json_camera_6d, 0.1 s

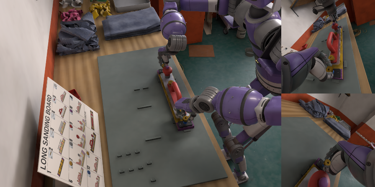R 121 -146 1356, 6 71 70, -36 -63 68, 17, tips 15 30 124, 23 62 125, 5 62 125, -10 43 55. L 187 100 1095, 6 71 70, 66 50 -56, 17, tips 16 -30 124, 24 -61 125, 5 -61 125, -11 -43 55. Base. Camera 915, -7 -71 -70
{"right": {"position": [0.121, -0.146, 1.356], "rotation": [-0.930, 0.296, -0.217, -0.361, -0.635, 0.683], "gripper": 0.017, "thumb": [0.015, 0.030, 0.124], "index": [0.023, 0.062, 0.125], "middle": [0.005, 0.062, 0.125], "ring": [-0.010, 0.043, 0.055]}, "left": {"position": [0.187, 0.100, 1.095], "rotation": [0.747, -0.497, 0.441, 0.662, 0.496, -0.563], "gripper": 0.017, "thumb": [0.016, -0.030, 0.124], "index": [0.024, -0.061, 0.125], "middle": [0.005, -0.061, 0.125], "ring": [-0.011, -0.043, 0.055]}, "base": [0.000, 0.000, 0.000]}

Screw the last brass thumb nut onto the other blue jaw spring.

{"right": {"position": [0.120, -0.145, 1.357], "rotation": [-0.918, 0.321, -0.232, -0.390, -0.626, 0.676], "gripper": 0.004, "thumb": [0.015, 0.031, 0.124], "index": [0.023, 0.062, 0.125], "middle": [0.005, 0.062, 0.125], "ring": [-0.010, 0.043, 0.056]}, "left": {"position": [0.187, 0.100, 1.095], "rotation": [0.733, -0.507, 0.453, 0.678, 0.485, -0.553], "gripper": 0.003, "thumb": [0.016, -0.030, 0.124], "index": [0.024, -0.061, 0.124], "middle": [0.005, -0.061, 0.124], "ring": [-0.011, -0.043, 0.056]}, "base": [0.000, 0.000, 0.000]}
